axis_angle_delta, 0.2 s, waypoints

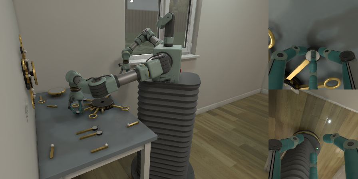R 444 -383 923, 0 0 -100, -83 -56 0, 48, tips 0 -32 146, 28 16 146, -27 16 146. L 569 288 869, -1 0 -100, 73 68 -1, 30, tips 0 21 146, 20 -12 146, -21 -12 145. Base. Camera -54 1166 1404, 24 -91 -35, -97 -26 1

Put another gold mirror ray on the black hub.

right position: 0.0 0.0 0.0; rotation: -0.95 0.30 0.03 0.1; gripper: 4.7; thumb: 0.0 0.0 0.0; index: 0.0 0.0 -0.1; middle: 0.0 -0.1 0.0
left position: 0.5 -0.6 0.0; rotation: 0.06 0.00 -1.00 0.7; gripper: 1.5; thumb: 0.0 -1.4 -0.6; index: -1.8 1.0 -0.9; middle: 1.7 1.0 -0.8
base: 0.0 0.0 0.0
